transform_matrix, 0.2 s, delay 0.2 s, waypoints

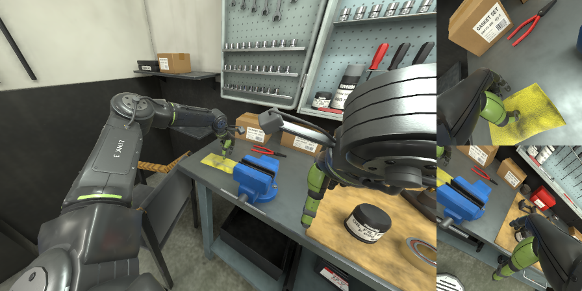R 361 23 1141, 0 0 -100, 100 0 0, 96, tips 15 -12 123, 21 106 124, 4 106 125, -13 107 122, -28 104 102. L 599 379 963, -14 -1 -99, -99 -8 14, 29, tips 15 -16 124, 15 -77 126, 6 -43 74, -10 -40 66, -22 -39 59. Camera 95 57 1381, 68 51 -52, 60 -80 0
right matrix: 0.000 1.000 -0.002 0.361 1.000 0.000 -0.001 0.023 -0.001 -0.002 -1.000 1.141; gripper: 0.096; thumb: 0.015 -0.012 0.123; index: 0.021 0.106 0.124; middle: 0.004 0.106 0.125; ring: -0.013 0.107 0.122; little: -0.028 0.104 0.102
left matrix: 0.084 -0.986 -0.142 0.599 -0.996 -0.084 -0.007 0.379 -0.005 0.142 -0.990 0.963; gripper: 0.029; thumb: 0.015 -0.016 0.124; index: 0.015 -0.077 0.126; middle: 0.006 -0.043 0.074; ring: -0.010 -0.040 0.066; little: -0.022 -0.039 0.059

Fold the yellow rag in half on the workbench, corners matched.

right matrix: 0.000 1.000 -0.001 0.361 1.000 0.000 0.000 0.023 0.000 -0.001 -1.000 1.141
left matrix: 0.363 -0.926 -0.105 0.599 -0.931 -0.364 -0.014 0.380 -0.025 0.103 -0.994 0.990; gripper: 0.043; thumb: 0.015 -0.007 0.124; index: 0.015 -0.086 0.126; middle: 0.006 -0.044 0.074; little: -0.021 -0.039 0.059
